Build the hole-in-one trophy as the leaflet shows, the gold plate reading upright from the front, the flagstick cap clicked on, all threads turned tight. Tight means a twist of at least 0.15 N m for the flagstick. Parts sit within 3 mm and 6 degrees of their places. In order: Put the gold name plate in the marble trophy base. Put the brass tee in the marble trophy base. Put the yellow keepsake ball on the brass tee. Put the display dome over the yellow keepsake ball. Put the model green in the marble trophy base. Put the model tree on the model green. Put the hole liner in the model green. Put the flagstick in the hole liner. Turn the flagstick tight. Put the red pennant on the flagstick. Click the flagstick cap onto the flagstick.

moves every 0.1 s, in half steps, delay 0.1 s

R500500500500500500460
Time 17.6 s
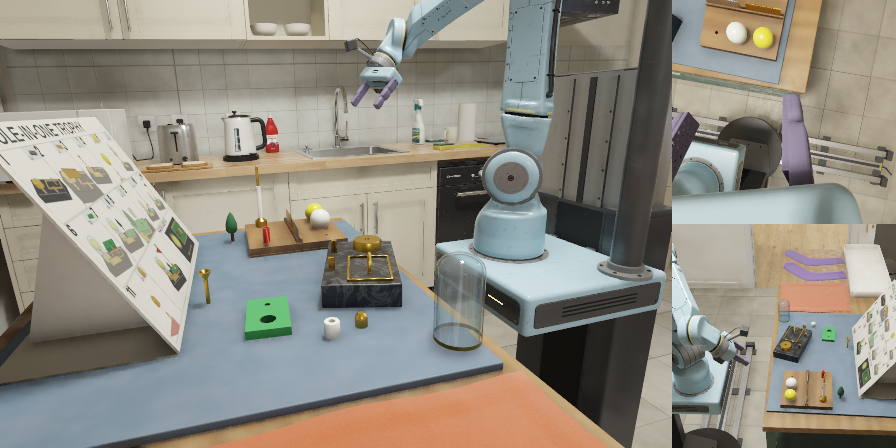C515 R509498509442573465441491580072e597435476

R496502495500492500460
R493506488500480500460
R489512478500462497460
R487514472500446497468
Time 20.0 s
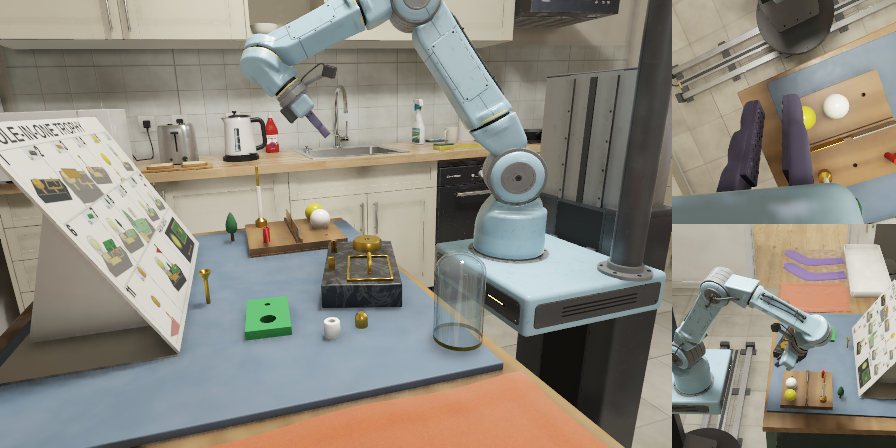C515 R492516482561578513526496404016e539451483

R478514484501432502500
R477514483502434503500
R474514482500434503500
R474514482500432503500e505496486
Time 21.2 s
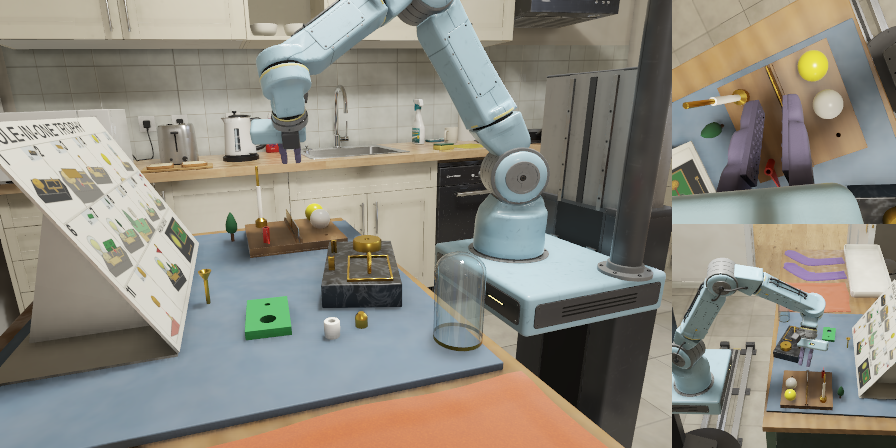C515 R476528470492580559599499514016e543448474

R486566495498472501500
R494556505498490501500
R499536506
hold
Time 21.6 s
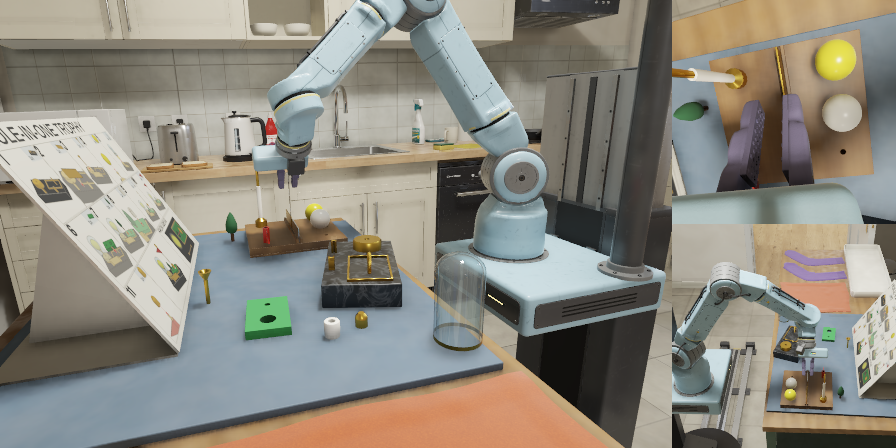C515 R474540470484581557596500527016e538451476

R500502500
hold
hold
R500514500
R500534500499500498500
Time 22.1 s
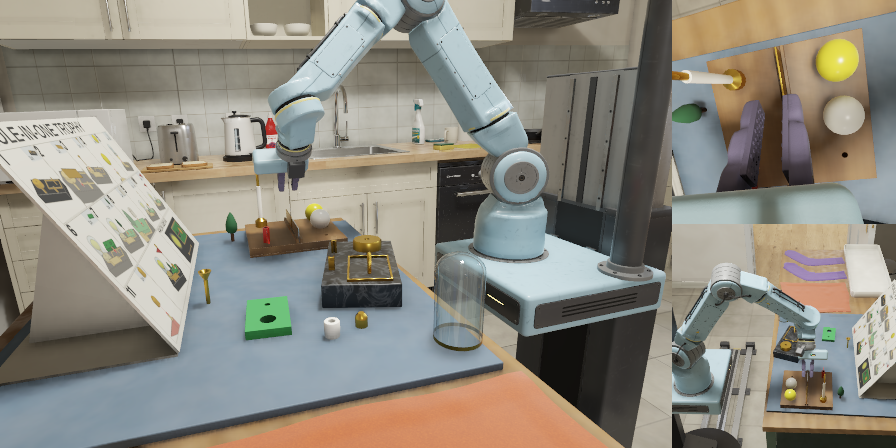C515 R474540470484581557596501527016e537451476

R497550502
R494556509
R492552516
R491544522
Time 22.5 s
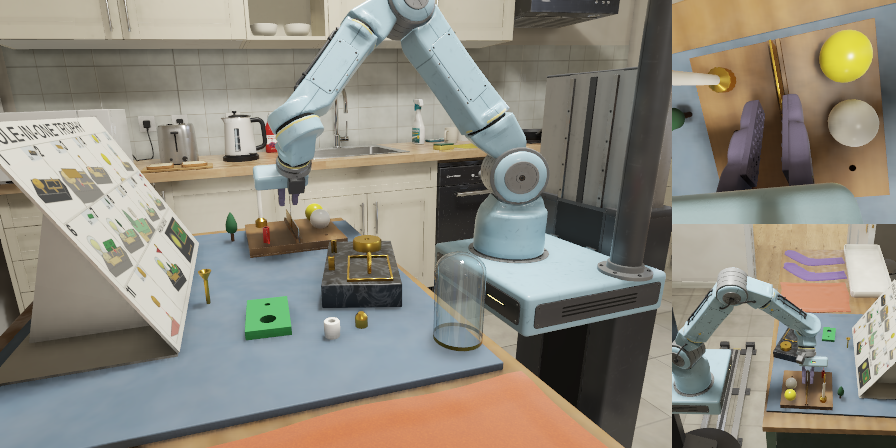C515 R473551471484581556596500527016e531456477

R493530520
R492520513
R493512508
hold
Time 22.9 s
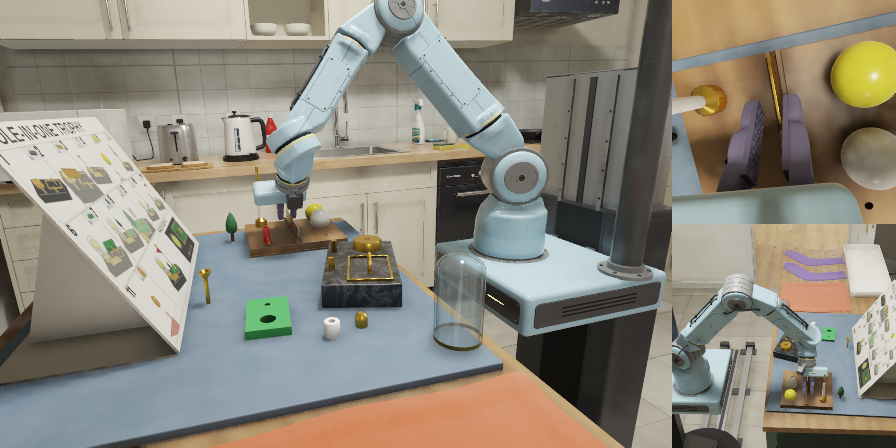C515 R471557474484581556596500527016e527459478

hold
R500500500500500500484
hold
hold
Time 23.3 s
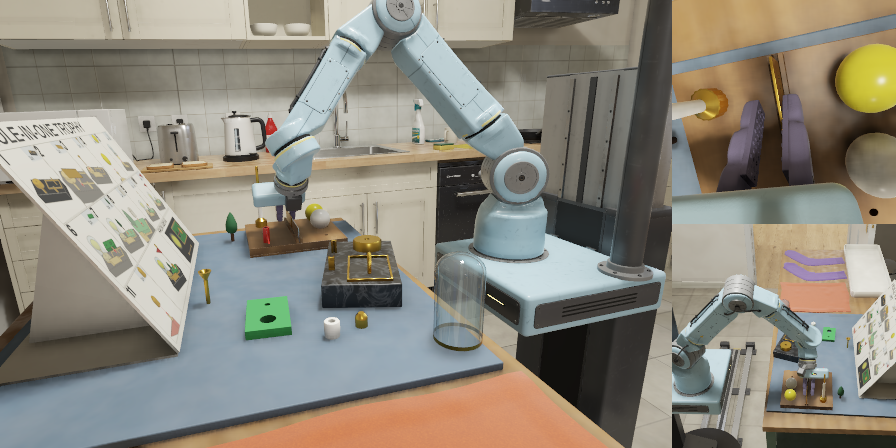C515 R471557475484581556596500527006e527459478

hold
hold
hold
hold
hold
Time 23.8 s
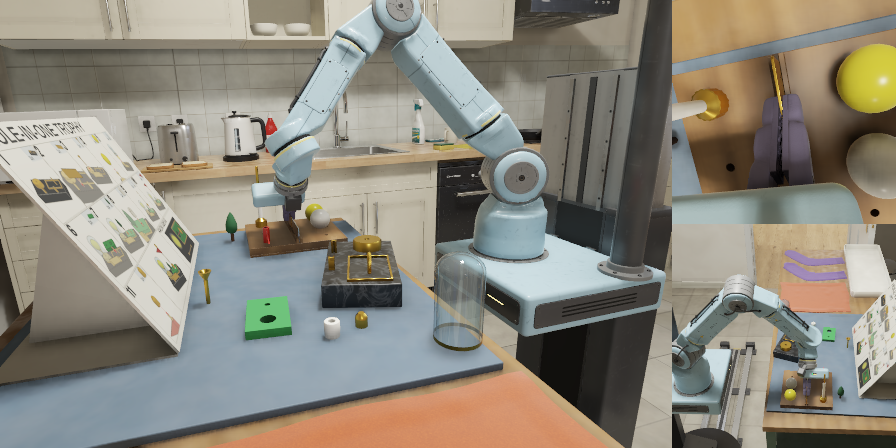C515 R471557475484581556596500527001e527459478

R502478499500502500500
R502456496500506500500e521484504
R508444487500520500500
R512444476500536500500
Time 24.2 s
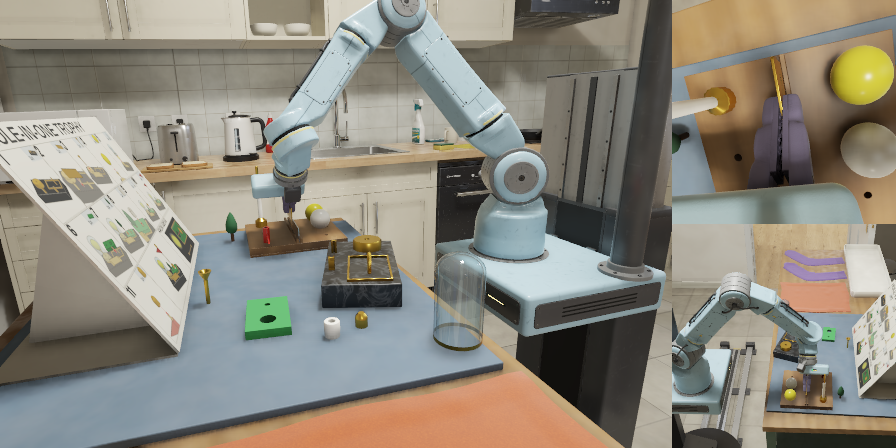C515 R472550474488581557598500520001e530456478

R518456464500552500500
R523470460500562500500
R522484456502568499500
R523492455502566499500
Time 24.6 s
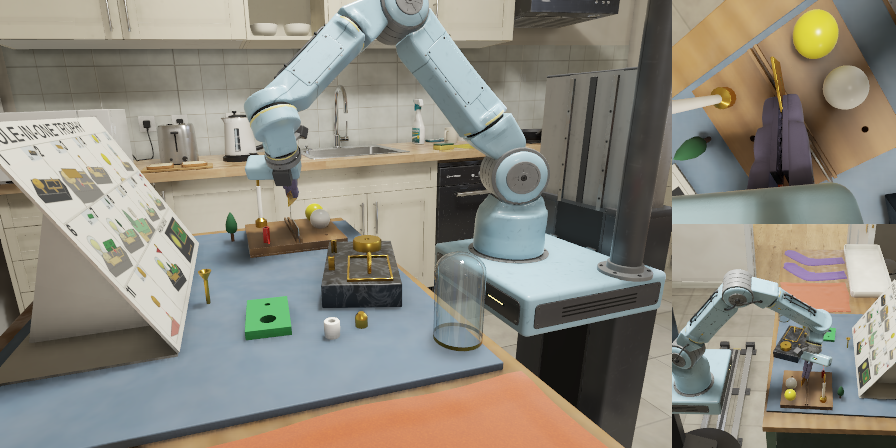C515 R476542465513581557597500477001e529458472

R524498452499566498500
R524500452499566498500e475522494
R522502453500566500500
R522502453500568500500
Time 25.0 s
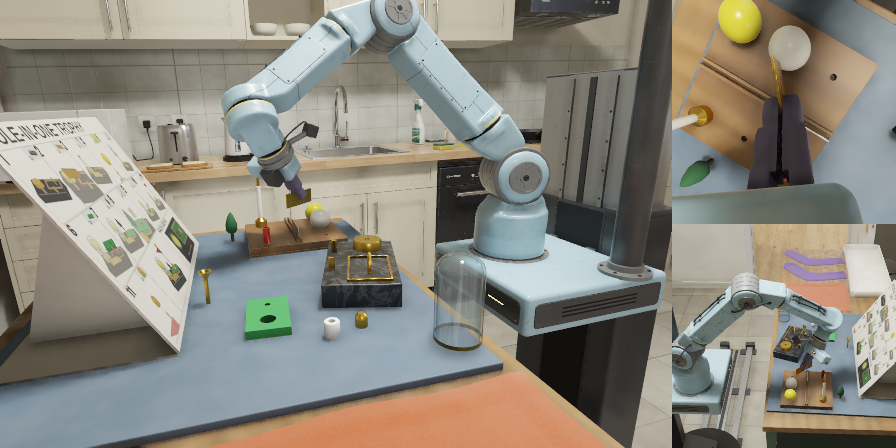C515 R482542455539582543574500433001e523462469

R521502451500566500500
R521502451499566498500
R518504451499566498500
R518502451500566500500
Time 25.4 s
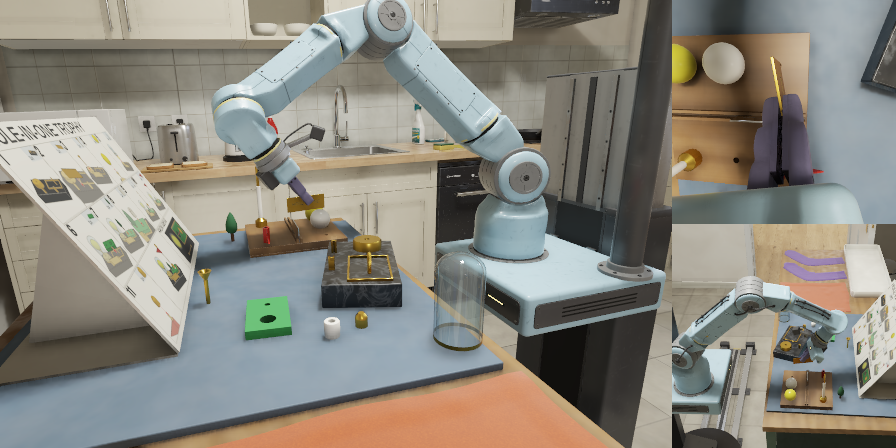C515 R486543444555581519533500405001e521464469

R517502450500566500500
R517502450498566501500
R515502451498564501500
R515502451498566501500
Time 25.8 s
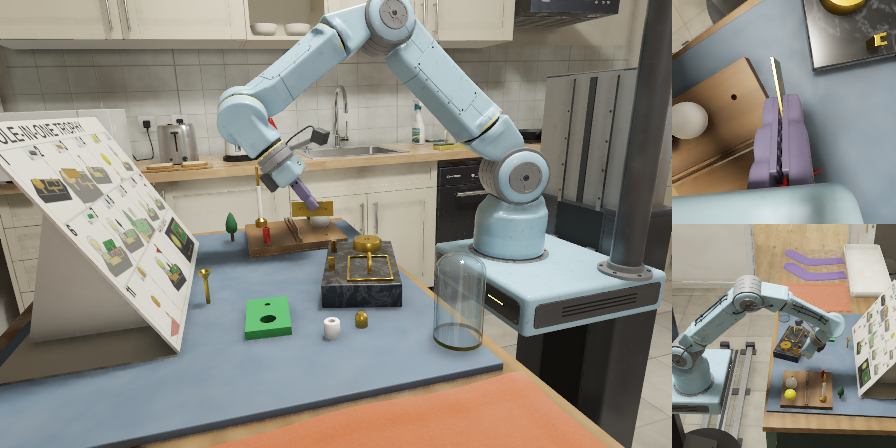C515 R490543433558581490484500401001e524462470

R514502449498568501500
R513502450500566500500
R513502450500566500500
R513502450498566501500e539472498
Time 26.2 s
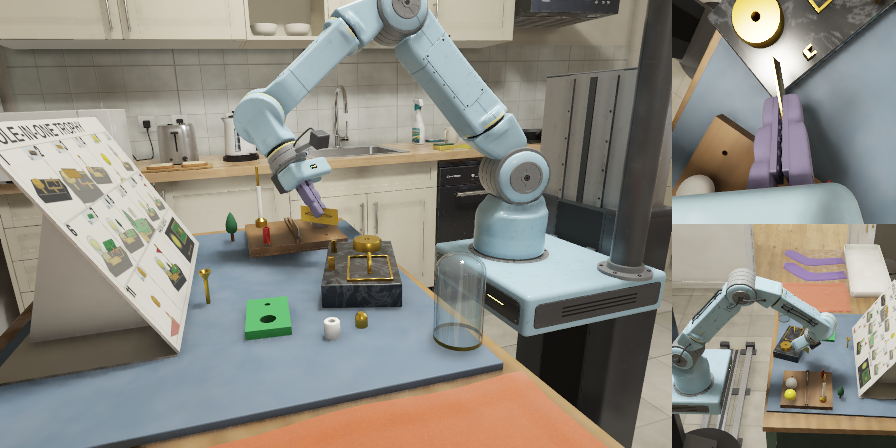C515 R493544420544581461434500425001e530456468

R512502453498566501500
R511502454498568501500
R511502454501566502500
R509502456501566502500
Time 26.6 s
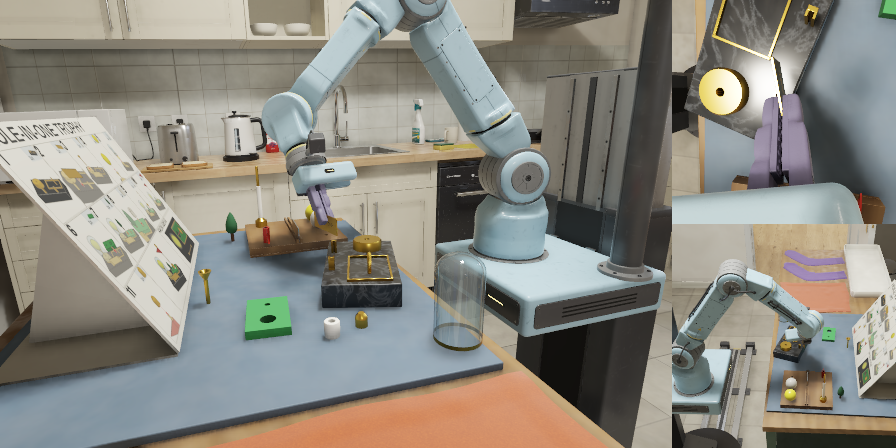C515 R495544411524581446408500460001e540451466

R509502458498564501500
R508504464498558501500
R506510478501538502500
R503514488501520502500
